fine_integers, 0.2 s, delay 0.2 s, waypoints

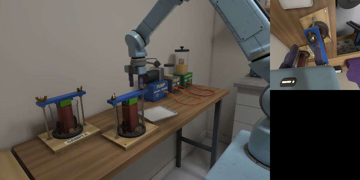R 553 29 201, -1 0 -100, -99 12 1, 50. Base. Camera 34 588 406, 67 -69 -28, -72 -69 -4
55295,2925,20083,20748,-23445,-61,4981,0,0,0

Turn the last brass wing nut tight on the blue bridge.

53716,2831,23692,20897,-23527,118,4981,-22,-3,-4
